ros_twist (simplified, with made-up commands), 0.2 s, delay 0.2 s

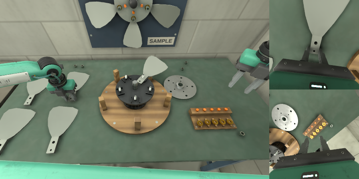R 434 -352 207, 0 1 -100, -54 -84 0, 40. L 496 359 2, 0 0 -100, 12 -99 0, 30. Base. Head 3 50. Camera 131 4 532, 64 3 -77, 5 -100 0

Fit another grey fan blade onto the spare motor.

right_twist: {linear: {x: 0.000, y: 0.000, z: 0.000}, angular: {x: 0.00, y: 0.00, z: 0.00}}
right_gripper: {position: 0.040}
left_twist: {linear: {x: -0.007, y: -0.034, z: 0.137}, angular: {x: 0.00, y: -0.03, z: 0.31}}
left_gripper: {position: 0.000}
cmd_vel: {linear: {x: 0.000, y: 0.000}, angular: {z: 0.00}}
head: {pan: 0.00, tilt: 0.00}
